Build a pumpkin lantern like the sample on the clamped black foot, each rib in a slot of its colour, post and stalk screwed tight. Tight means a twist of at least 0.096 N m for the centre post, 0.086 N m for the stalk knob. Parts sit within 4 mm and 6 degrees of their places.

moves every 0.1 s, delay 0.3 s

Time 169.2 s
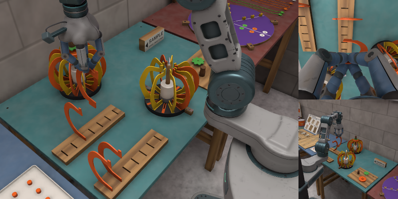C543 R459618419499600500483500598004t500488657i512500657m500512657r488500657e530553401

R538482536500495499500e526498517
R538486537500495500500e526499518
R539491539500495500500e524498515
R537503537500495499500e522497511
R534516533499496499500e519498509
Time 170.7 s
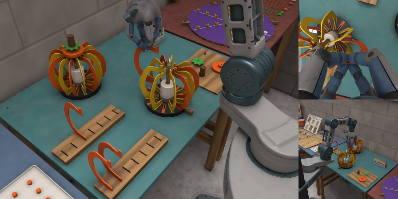C543 R499631456509599495466508594004t500488657i512500657m500512657r488500657e549552416

R501509499
R500503500i484499490m500484491r516499490
R500500500
hold
Ri484499490r516499491
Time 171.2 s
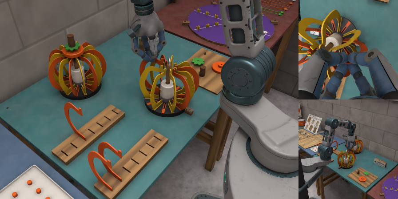C543 R502640455513599494466510594004t500488657i512500657m500512657r488500657e548552417

R501501501
R501504501
R500507501i484499490r516499491
R500508500i484499490r516499491
R500506500i484499491r516499491
Ri484499491r516499491
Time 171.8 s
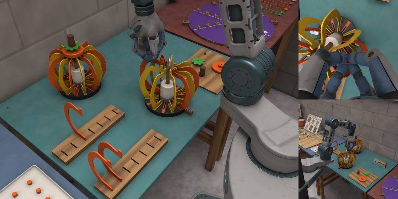C543 R502642455513599494466510594004t500488657i512500656m500512657r488500657e547552418

Ri484499490r516499491
Ri484499490r516499491
R500500500t500508496i488499493m500488494r512499494
R500504500t500503499i496500498m500496498r504500498
R500507500t500499500i501500500m500501500r499500500
R500506500t500497500i503500500m500503500r497500500
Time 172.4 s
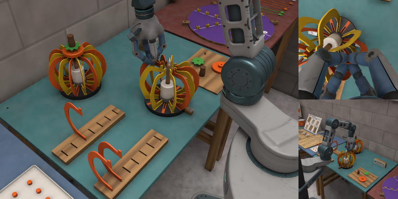C543 R502644455513599494466510594005t500488657i512500656m500512657r488500657e547553418

Rt500496500i504500500m500504500r496500500
hold
Rt500498500
Rt500498500m500502500r498500500
R500498500i501500500m500502500r498500500
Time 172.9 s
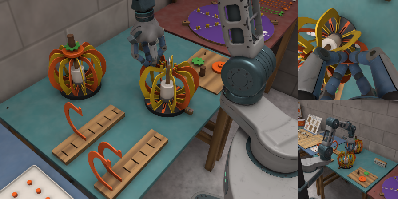C543 R502646455513599494466510594013t500484657i516500657m500516657r484500657e546553418

R500493500i502500500m500502500r498500500
R499486499t500499500
R496475496501500502500
R491468492502501504500
R481470482502503505500
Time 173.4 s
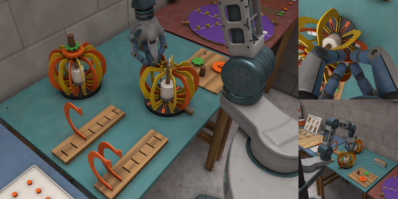C543 R502641455512599494466509594018t500481657i519500657m500518657r482500657e547553418

R470477473502503505500e500497486
R463485467502504504500
R461490465501504502500
R460495464500504501500
R460498465500504500500
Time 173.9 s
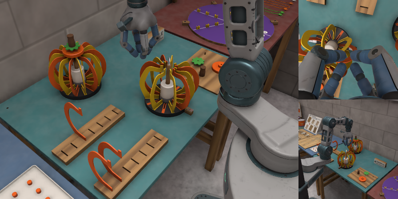C543 R490629445504600498470503595018t500481657i519500657m500519657r481500657e548550410

R461499465500504500500
R460500464499504500500
R460501464499505500500
R460503465499505500500
R460505465499504499500
